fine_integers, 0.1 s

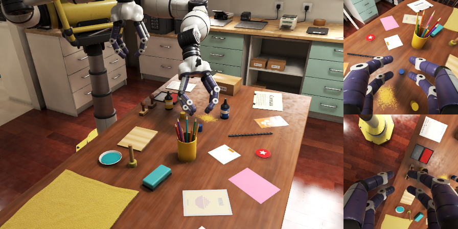R 684 3 298, 0 1 -100, 58 81 1, 42, tips 29 -34 234, 29 34 234, -29 34 234, -29 -34 234. L 1073 149 114, 63 -23 -74, -34 -94 0, 49, tips 29 38 234, 29 -37 234, -29 -38 234, -29 38 234. Camera 1994 -514 739, -76 42 -50, 50 86 -3
68447,341,29808,-9554,-29920,-105,4217,2948,-3352,23436,2948,3425,23433,-2948,3362,23447,-2948,-3407,23445,107275,14940,11351,27785,-4927,10656,4937,2948,3781,23437,2948,-3716,23426,-2948,-3762,23426,-2948,3756,23416

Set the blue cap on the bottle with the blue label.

68431,320,29830,-9561,-29904,-58,4199,2948,-3353,23435,2948,3424,23427,-2948,3382,23403,-2948,-3400,23452,107858,14498,9551,27774,-4935,10627,4970,2948,3735,23391,2948,-3749,23435,-2948,-3795,23435,-2948,3788,23425
